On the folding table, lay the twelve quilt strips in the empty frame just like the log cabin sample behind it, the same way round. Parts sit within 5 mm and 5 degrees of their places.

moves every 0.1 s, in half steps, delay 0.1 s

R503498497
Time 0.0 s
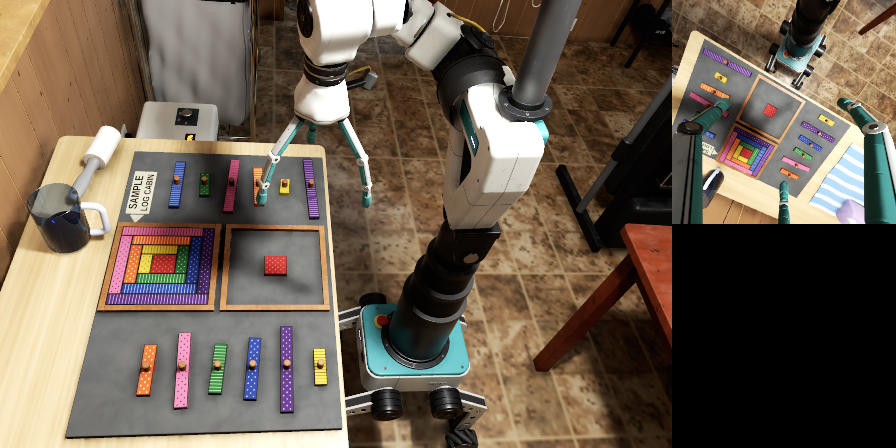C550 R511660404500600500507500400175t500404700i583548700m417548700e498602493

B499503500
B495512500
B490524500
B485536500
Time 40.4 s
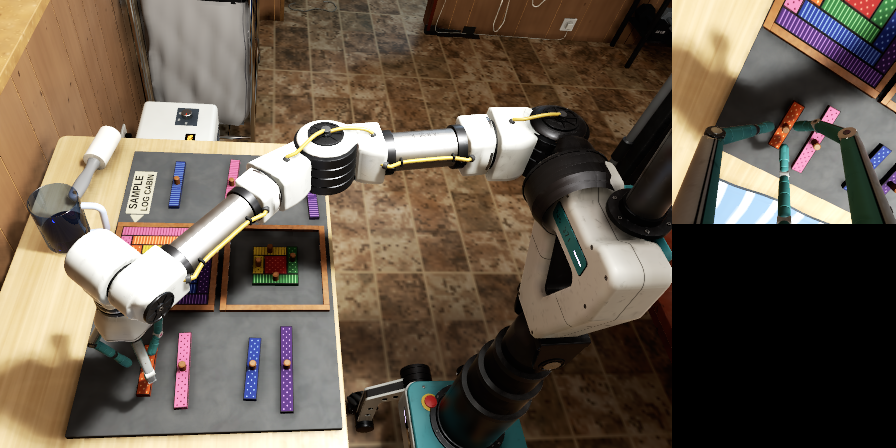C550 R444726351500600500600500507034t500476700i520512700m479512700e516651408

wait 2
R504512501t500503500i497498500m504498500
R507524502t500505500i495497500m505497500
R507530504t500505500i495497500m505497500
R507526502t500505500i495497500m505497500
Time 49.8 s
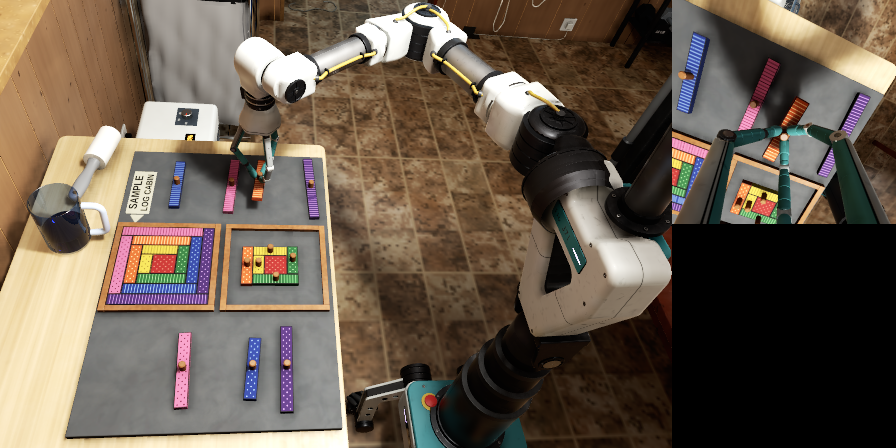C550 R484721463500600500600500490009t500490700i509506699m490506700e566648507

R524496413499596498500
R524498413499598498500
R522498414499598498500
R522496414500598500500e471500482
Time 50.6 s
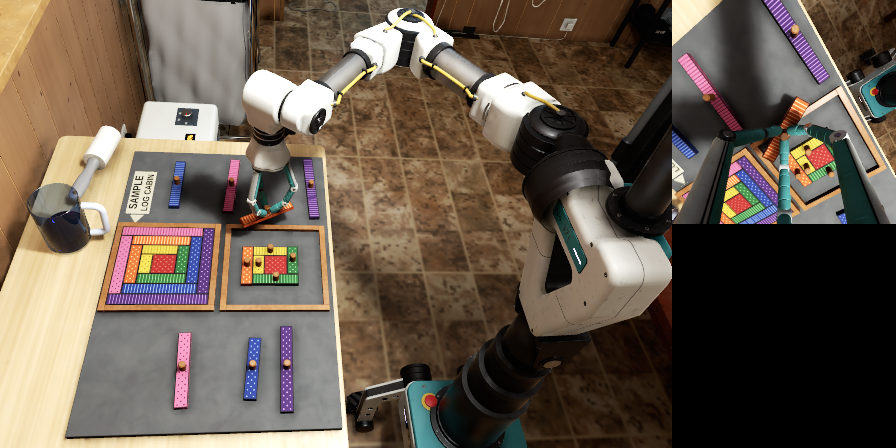C550 R490720437500600500544500410009t500490700i509506699m490506700e556649501

R514508450498556501500
R510508470498536501500
R505506484
hold
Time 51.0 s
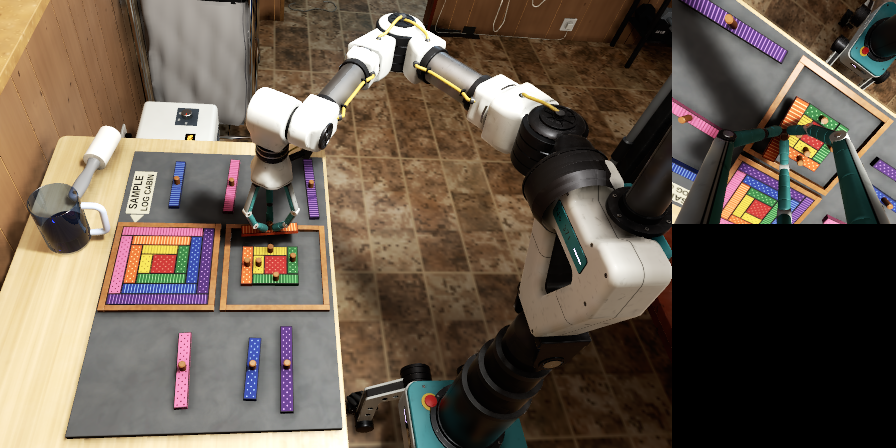C550 R493721428500600500510500401009t500490700i509506699m490506700e553651498

hold
hold
hold
R504518499501502502500
R504536501501504502500i496498498m505495497
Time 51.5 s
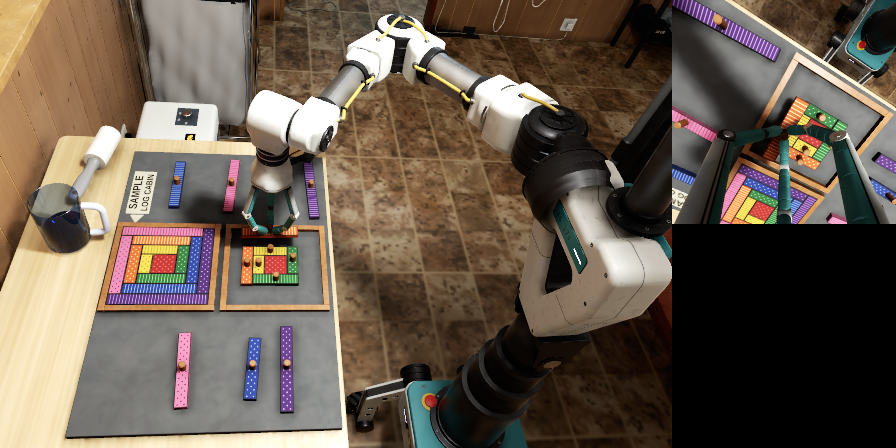C550 R493722428500600499507499400009t500490700i509506699m490506700e552651498

R506546500501504502500
R504542499
R505530494
R503518491
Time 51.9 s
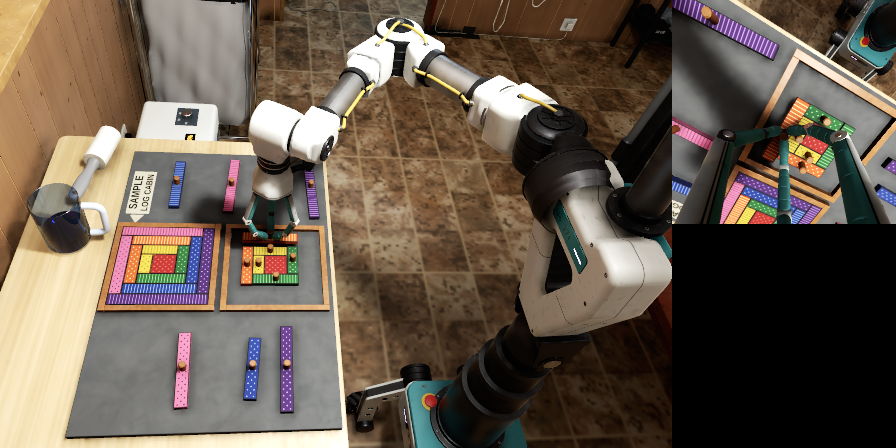C550 R493728428499600500505500400009t500490700i509506699m490506699e553654498

R503508491501500502500
hold
hold
hold
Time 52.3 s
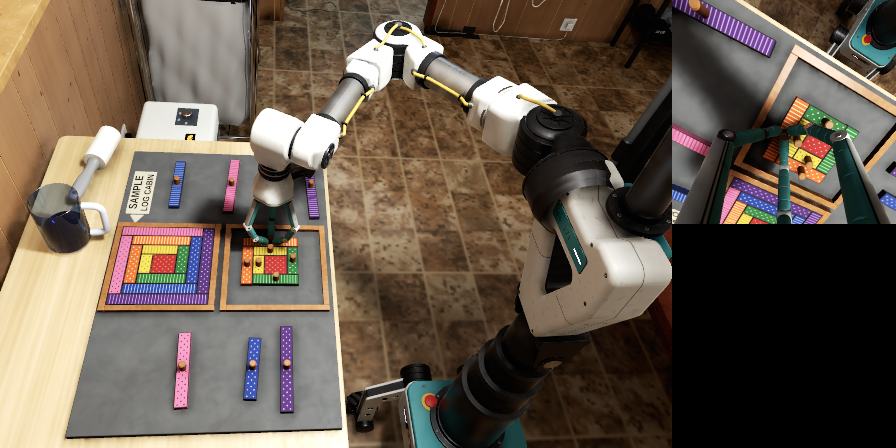C550 R493731427499600500505500400009t500490700i509506699m490506699e553655498

R501498498t500504498i497498499m504497498
R501500498t500501500i499499500m501499500
R501498498t500499500i501500500m499500500e500494500
R501494498t500499500i501501500m499501500
